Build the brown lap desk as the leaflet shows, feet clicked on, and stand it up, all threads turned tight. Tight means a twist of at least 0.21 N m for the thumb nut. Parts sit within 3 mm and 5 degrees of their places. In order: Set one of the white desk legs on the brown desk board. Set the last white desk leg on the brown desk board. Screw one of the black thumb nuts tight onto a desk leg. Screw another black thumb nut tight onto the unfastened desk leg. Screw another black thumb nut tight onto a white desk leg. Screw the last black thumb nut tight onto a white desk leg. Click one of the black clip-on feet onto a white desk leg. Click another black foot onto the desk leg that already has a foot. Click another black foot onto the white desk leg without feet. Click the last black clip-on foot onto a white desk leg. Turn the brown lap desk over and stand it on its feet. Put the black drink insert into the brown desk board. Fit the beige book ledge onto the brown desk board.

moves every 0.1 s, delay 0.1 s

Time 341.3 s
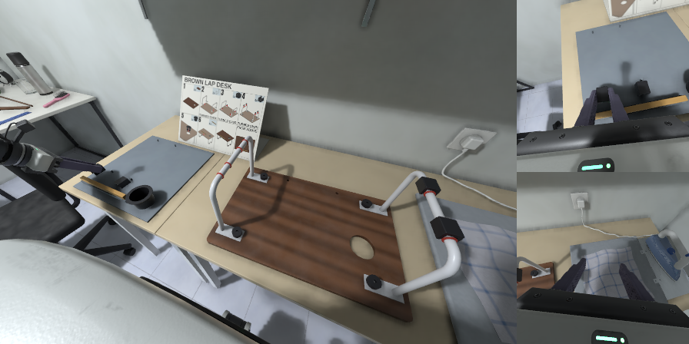C545 R649558281544576548574500432080e630534179 L349609368527579554589501455027e369541268 E522545

hold
L500500500
hold
L503499500
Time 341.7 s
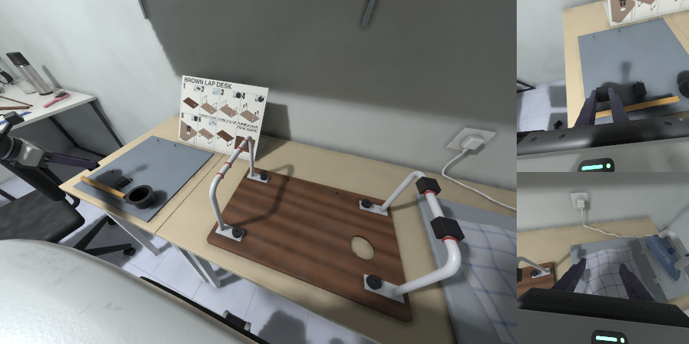C545 R649558281544576548574500432080e630534179 L349606367527579554589500455027e369540268 E522545

L517495498
L533490497500499500500
L544485496
L552482495500499499500
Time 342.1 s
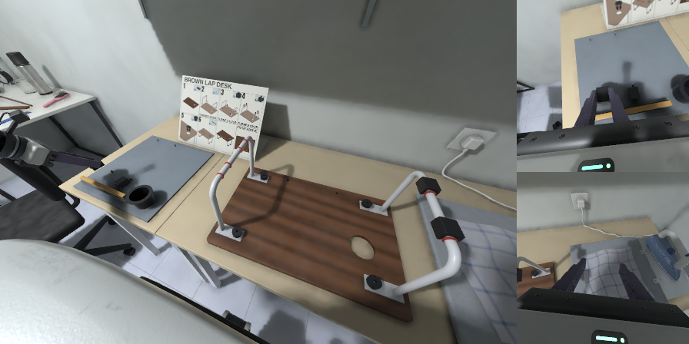C545 R649558281544576548574500432080e630534179 L356604367527579555590501455027e368540262 E522545

L555482494e497497480
L556482494500499499500e499499483
L556482495
L556482495500499499500
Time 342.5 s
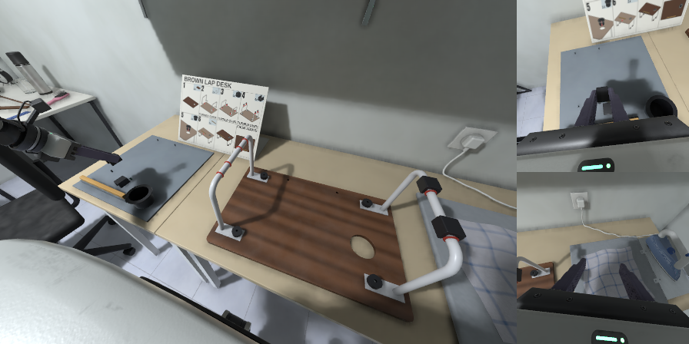C545 R649557281544576548574500432080e630533179 L379596364525579556591501457027e367539252 E522545

L555483494
L555482494500499499500e500498504
L555483495e501500510
L555482495500499499500e501500516
